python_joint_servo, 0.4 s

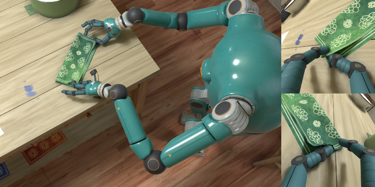R joints 63 22 -12 98 24 -66 59, 694 -62 883, 77 40 -50, 63 -55 54, 30, tips 0 1 140, 12 29 147, -12 66 146. L joints 66 53 -35 105 24 -59 99, 693 173 879, 85 -18 -50, -47 -70 -53, 22, tips 0 3 142, 12 -5 144, -12 -66 146. Torso joints 388. Camera 390 662 2124, 2 -38 -92, -97 -22 7
right.servo_j([1.092, 0.376, -0.211, 1.718, 0.417, -1.159, 1.037])
right.gripper.move(0.030)
right.move_thumb(0.000, 0.001, 0.140)
right.move_index(0.012, 0.029, 0.147)
right.move_middle(-0.012, 0.066, 0.146)
left.servo_j([1.158, 0.919, -0.605, 1.831, 0.425, -1.037, 1.733])
left.gripper.move(0.022)
left.move_thumb(0.000, 0.003, 0.142)
left.move_index(0.012, -0.005, 0.144)
left.move_middle(-0.012, -0.066, 0.146)
torso.move(0.388)

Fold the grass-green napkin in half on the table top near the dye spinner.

right.servo_j([1.052, 0.406, -0.188, 1.785, 0.444, -1.186, 1.032])
right.gripper.move(0.029)
right.move_middle(-0.012, 0.065, 0.146)
left.servo_j([1.148, 0.923, -0.602, 1.849, 0.420, -1.045, 1.739])
left.gripper.move(0.018)
left.move_thumb(0.000, 0.002, 0.142)
left.move_index(0.012, -0.002, 0.142)
left.move_middle(-0.012, -0.065, 0.147)
